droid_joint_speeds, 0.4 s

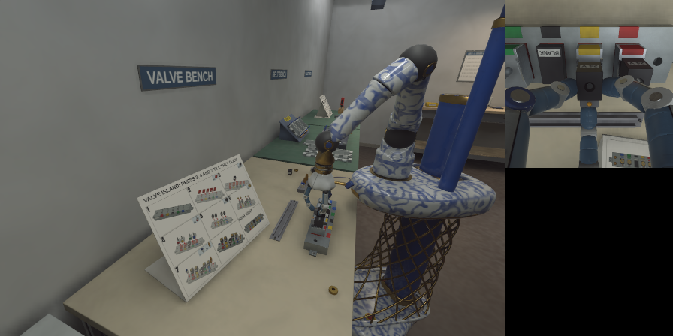R joints -55 36 -42 121 40 38 -44, 424 137 101, 0 0 -100, 87 49 0, 24, tips 0 -20 146, 18 11 147, -17 10 146. Torso joints 594. Base. Camera 758 841 565, -12 -92 -38, -99 12 1

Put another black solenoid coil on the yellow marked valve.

[0.05, 0.05, 0.06, 0.00, 0.05, -0.05, -0.04, 0.93, -0.003, -0.004, 0.001, 0.004, 0.000, -0.001, -0.004, 0.003, 0.003, 0.000, 0.000, 0.000, 0.000]
